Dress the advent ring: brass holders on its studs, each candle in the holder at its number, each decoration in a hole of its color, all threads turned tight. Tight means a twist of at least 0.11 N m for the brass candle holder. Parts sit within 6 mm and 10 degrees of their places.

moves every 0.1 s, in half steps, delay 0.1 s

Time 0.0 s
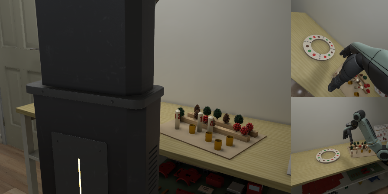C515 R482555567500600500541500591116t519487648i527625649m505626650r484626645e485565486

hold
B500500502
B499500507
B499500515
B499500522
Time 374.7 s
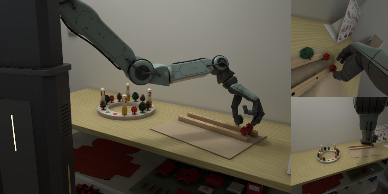C515 R606604537499598482597496476044t519525649i531588651m508587650r487548580e494549525

hold
R500510502
R498520502
R498526500
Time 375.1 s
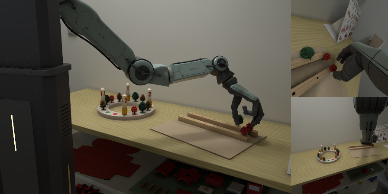C515 R606605537499598482597497476044t519525649i531588651m508587650r487548580e493549525

R498528500
R500524500
R500518500t500504500i500496500m500498500
R500510500t500507500i500493500m500494500
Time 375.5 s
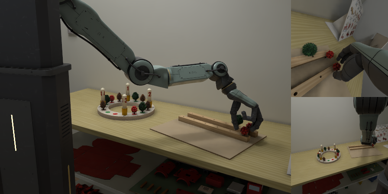C515 R605611537499598482597497476044t519525649i531588651m508587650r487548580e494549525

R498506500i500493500
Rt500506500i500493500m500494500
R500502500t500505500i500493500m500494500
Rt500505500i500493500m500494500
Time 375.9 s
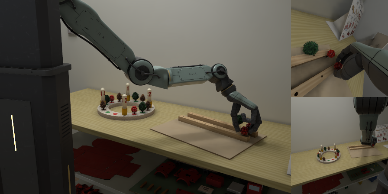C515 R605612537499598482597497476029t520532649i531579651m508580650r487548580e494549525

Rt500502499i499497499m500499499
Rt501507498i499497499m500498499r500500499
Rt501511497i499495498m500497498r500500496
Rt501512497i499494498m500496498
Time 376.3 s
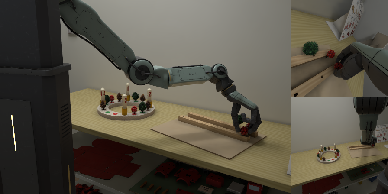C515 R605612537499598482597497476026t520533649i531578651m508579650r487548579e494549525

Rr500500496
Rr500500497
R500500500r500500497
R500498500r500501497
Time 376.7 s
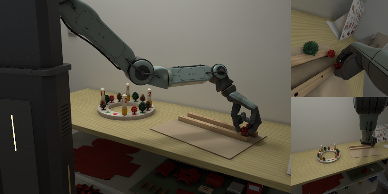C515 R605612537499598482597497476026t520534649i531578650m508579650r487548573e494549525

R500482500
R498466502r500501497
R491452505500496500500
R482446509500494500500r500501497
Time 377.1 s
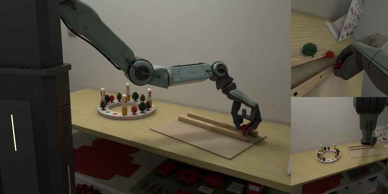C515 R605607537499598482597497476026t520534649i531578650m508579650r487550570e492550525

R462454518500486500500
R445466527500480500500
R427476536500474502500r500501499
R415480544500468502500
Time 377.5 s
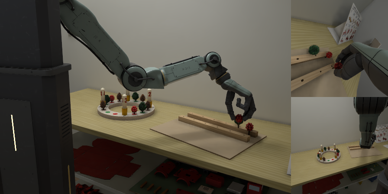C515 R596598542502598483599496488026t520534649i531578650m508579650r487550568e482559523

R409484547500464502500
R407486547500464502500
R407486547500462502500
R407486547500462502500
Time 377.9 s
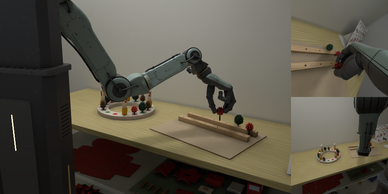C515 R576594551507598483599496515026t520534649i531578650m508579650r487551567e466568521

R409486547502464502500
R411488545502464502500
R415488544500462502500
R415488544500462502500
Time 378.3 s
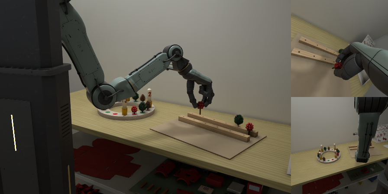C515 R556591561511598486591496542026t520534649i531578650m508579650r487551567e454573518

R418486543502462502500
R418488541501462504500
R420488539500464502500
R422488541500464502500
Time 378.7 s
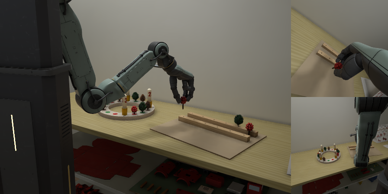C515 R538588570515598489576496565026t520534649i531578650m508579650r487551567e445576516

R422488539500462502500
R424488538502462502500
R426488538502462502500
R426490538500462502500
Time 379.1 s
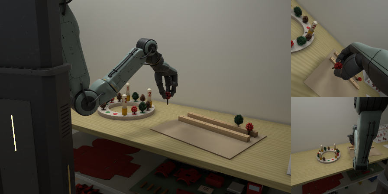C515 R520584579518598494551496586026t520534649i531578650m508579650r487551567e440577514

R426490538500462502500
R429488536502462502500
R431488537502464502500
R431490535500464502500
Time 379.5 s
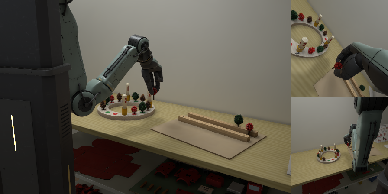C515 R506582586519598498529496596026t520534649i531578650m508579650r487551567e437577514

R431490535500462502500
R431490535499462504500
R433490535501462504500
R433490535502462502500
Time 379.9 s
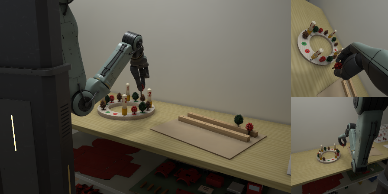C515 R491579593518598503501497600026t520534649i531578650m508579650r487551567e437577515

R433490535500462502500
R435490535500462502500
R435492535500464502500
R435496535502464502500
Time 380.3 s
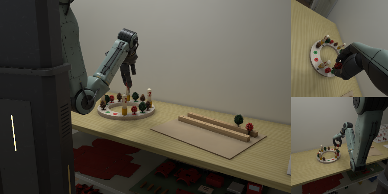C515 R476577601516598508473497596026t520534649i531578650m508579650r487551567e438577519

R440502532502466502500
R449512526500470502500
R464532518500478502500
R480554511502488502500
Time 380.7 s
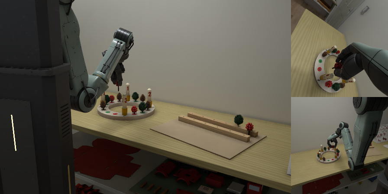C515 R464579607514598511451497587026t520534649i531578650m508579650r487551567e437576521

R493572505
R498582502
R500576500
R500560498
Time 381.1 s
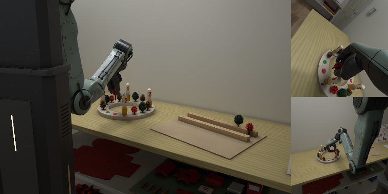C515 R462595608512599512448496585026t520534649i531578650m508579650r487551567e432578514

R500536498
hold
hold
R500502500
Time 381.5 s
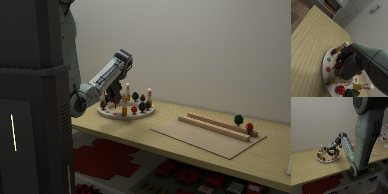C515 R462601608513598512448496585026t520534649i531578650m508579650r487551567e430578512

R498512500498500500500
R496524499496500501500
R496526499
R498524500
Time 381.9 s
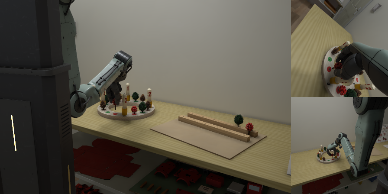C515 R461605608512599510448497586026t520534649i531578650m508579650r487551567e430578511

R500518500
R500516500
R500514500
R500510500
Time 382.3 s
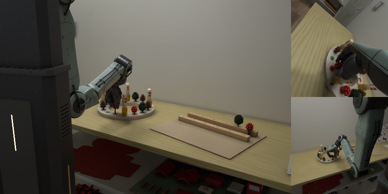C515 R461609608512599510448497586026t520534649i531578650m508579650r487551567e429578510

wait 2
R500500500
hold
R500502500
R500506500
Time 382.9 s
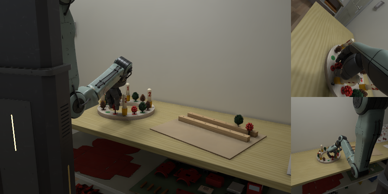C515 R461610608512599510448497586026t520534649i531578650m508579650r487551567e429578510

R500512500
R500514500
R500510500t500508498i499495498m500497499
R500506500t500503500i500498500m500499500
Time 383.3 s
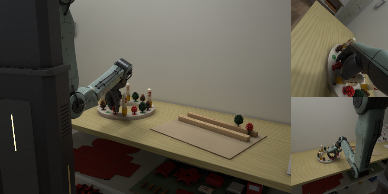C515 R461613608512599510448497586026t519534649i531578650m508579650r487551567e429578509

Rt500499500i500501500m500501500
hold
Rt500499500i500501500m500501500
Ri500501500m500501500
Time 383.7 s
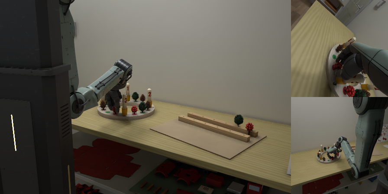C515 R461613608512599510448497586029t519532649i531579650m508580650r487551567e429578509

Rt500497500i500503500m500503500
Rt500495500i500507500m500506500r500499503
Ri500506500m500505500r500498507
Ri500503500m500502500r500497508
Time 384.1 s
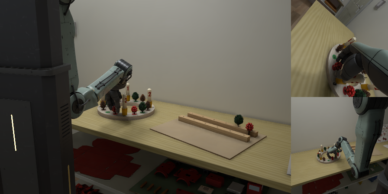C515 R461613608512599510448497586040t519527649i531586650m508586650r487549572e429578509

Rr500498507
R500496500r500500505
R500480500r500500503
R500458500m500501500r500500502
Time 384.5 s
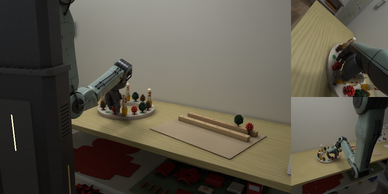C515 R461611608512599510448497586040t519527649i531586650m508585650r487548579e429578509

R500434500t500496500i499504500m500504500
R502418500t500493500i499507500m500507500
R504416501
R509424497498504500500
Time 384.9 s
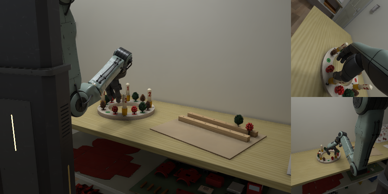C515 R462595608512599511448497586052t519521649i530592650m508592650r487548579e432578515

R526444492498512502500
R547462488499520504500
R568480481501528504500
R581490477502534502500
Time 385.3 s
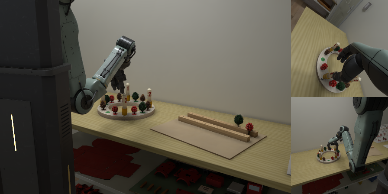C515 R471586605512599509461496592054t519520649i530593650m508592650r487548579e436577518

R585500476500536502500
R586506474500536502500
R588508475502536502500
R590506473502538500500
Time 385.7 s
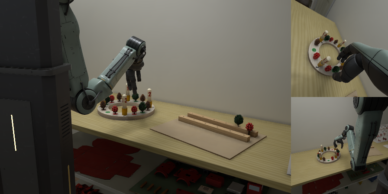C515 R490586600511599507488495599054t519520649i530593650m508592650r487548579e440577517

R592506473502538500500
R594508474502536500500
R596508472502536500500
R598508472502538500500
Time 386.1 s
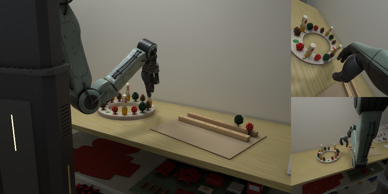C515 R511588594511599505516493599054t519520649i530593650m508592650r487548579e444576517

R600508471502538500500
R603508469502536500500
R605508469504536501500
R602508471504536499500
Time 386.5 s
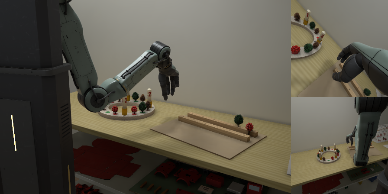C515 R533589587510599505542492590054t519520649i530593650m508592650r487548579e452574519

R603508469502534498500
R602508471502532498500
R605508469504532499500
R605508469504532499500
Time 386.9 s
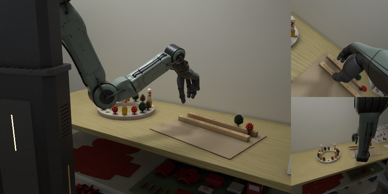C515 R556591581510599505564490576054t519520649i530593650m508592650r487548579e462570520

R602508471504532499500
R602508471503530496500
R602508471503530496500
R605508469503530496500
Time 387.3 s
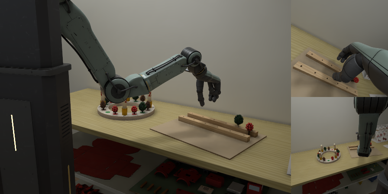C515 R579593575511599505580488559054t519520649i530593650m508592650r487548579e474564521

R605508469505528497500
R600510471505528497500
R590514475503524496500
R577520479501520496500
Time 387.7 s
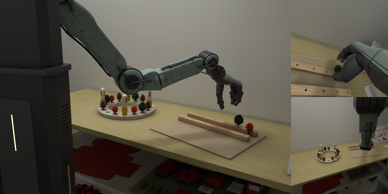C515 R601595568512599506590486542054t519520649i530593650m508592650r487548579e487555523

R551528487501514496500
R525532494
R508522499
hold
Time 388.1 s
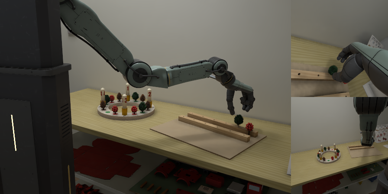C515 R608601566514599506592485536054t519520649i530593650m508593650r487548579e492551523

R498502502
hold
hold
hold
R500510500500502500500
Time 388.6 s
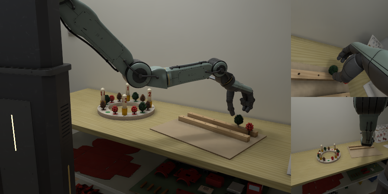C515 R608601566514599506592485536054t519520649i530593650m508593650r487548579e492551523

R500524500
R500532500
R500532500
R500528500
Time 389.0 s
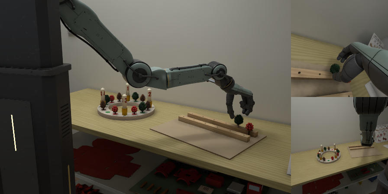C515 R608606566514599505592485535054t519520649i530593650m508593650r487548579e492551523

R500522500t501505500i500497500m500498500
R500512500t501508500i500494500m500495500
R498508500i500494500
Rt500505500i500493500m500495500
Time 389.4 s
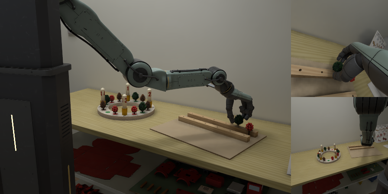C515 R608610566514599506592485535044t520526649i530588650m508589650r487548579e492551523

Rt500504500i500493500m500495500
R500500502t499504500i500493500m500495500
Rt500500499i500498499m500495500
R500502500t500504499i500497499m500499500
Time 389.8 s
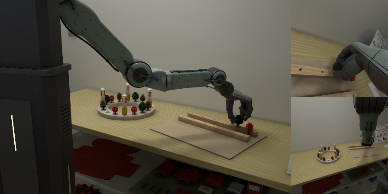C515 R608611566514599506592485535037t519528649i531582651m508584650r487548579e492551524

Rt501509498i500496499m500499499r500500498
Rt501513498i500494499m500497499r500500496
hold
Rm499495499r500500496
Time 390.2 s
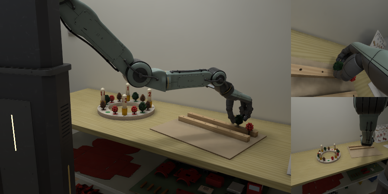C515 R608611566514599506592485535035t519529649i531582650m509584650r487548577e492551524

Rm499495498r500500497
R500498500r500500497
R500484500t502511498r500501497
R498466500
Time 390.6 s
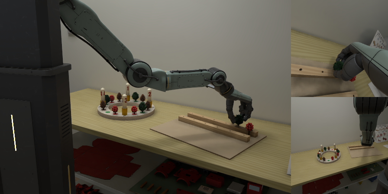C515 R608611566514599505592485535035t519529649i531582650m508583650r487548573e492551523

R491450503m500496499r500501497
R483444507
R457450515i499493499r500501497
R431462523500498500500
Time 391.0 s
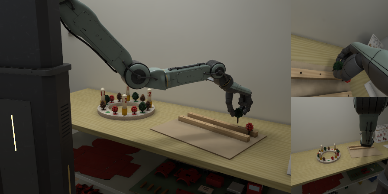C515 R605600567515599506592484535035t520529649i531582650m508584650r487550569e487555523

R412470529
R401474534r500502499
R397480533500498502500
R397482533500496502500
